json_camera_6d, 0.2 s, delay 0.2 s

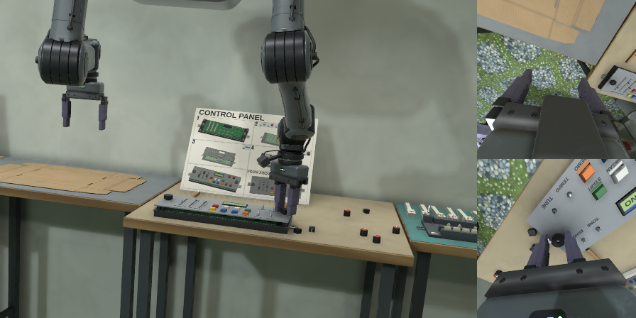R 125 132 1417, -8 98 16, -69 -17 70, 32. L -445 -101 1536, -8 98 16, 99 9 -5, 94. Base. Camera 401, 8 -98 -16
{"right": {"position": [0.125, 0.132, 1.417], "rotation": [-0.719, 0.059, -0.692, -0.690, -0.169, 0.703], "gripper": 0.032}, "left": {"position": [-0.445, -0.101, 1.536], "rotation": [0.067, -0.157, 0.985, 0.995, 0.089, -0.054], "gripper": 0.094}, "base": [0.000, 0.000, 0.000]}

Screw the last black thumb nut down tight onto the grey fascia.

{"right": {"position": [0.124, 0.132, 1.420], "rotation": [-0.379, 0.123, -0.917, -0.922, -0.131, 0.363], "gripper": 0.032}, "left": {"position": [-0.445, -0.101, 1.537], "rotation": [0.067, -0.157, 0.985, 0.995, 0.089, -0.054], "gripper": 0.094}, "base": [0.000, 0.000, 0.000]}
